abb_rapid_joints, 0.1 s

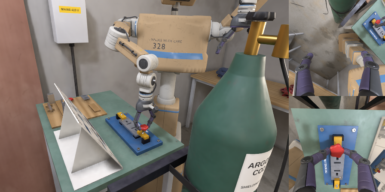R joints 84 -3 -113 67 -67 4 -152, 404 -76 96, 0 0 -100, 69 -72 0, 30, tips 0 -24 145, 0 23 146. L joints -17 146 48 120 -69 52 -106, 295 287 454, 0 0 -100, 0 -100 0, 126, tips 0 75 146, 0 -74 147. Torso joints 665. Base. Camera 1123 41 560, -91 -15 -39, -18 98 4
T_ROB_R: MoveAbsJ [84.4,-3.2,-113.2,66.6,-66.8,3.6,-152.3], vmax, fine, tool0;
T_ROB_R: g_MoveTo 30.5;
T_ROB_R: Set_thumb [0.0,-23.9,145.1];
T_ROB_R: Set_index [0.0,23.2,145.7];
T_ROB_L: MoveAbsJ [-16.8,146.3,47.8,119.8,-68.6,52.0,-106.4], vmax, fine, tool0;
T_ROB_L: g_MoveTo 126.1;
T_ROB_L: Set_thumb [0.0,74.5,146.0];
T_ROB_L: Set_index [0.0,-74.0,146.6];
Set_torso [665.4];
Set_base [0.0,0.0,0.0];

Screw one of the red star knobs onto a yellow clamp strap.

T_ROB_R: MoveAbsJ [84.1,-3.0,-113.3,66.9,-66.4,2.9,-152.1], vmax, fine, tool0;
T_ROB_R: g_MoveTo 15.5;
T_ROB_R: Set_thumb [0.0,3.8,132.7];
T_ROB_R: Set_index [0.0,-17.1,125.1];
T_ROB_L: MoveAbsJ [-16.8,146.3,47.8,119.8,-68.6,52.0,-106.5], vmax, fine, tool0;
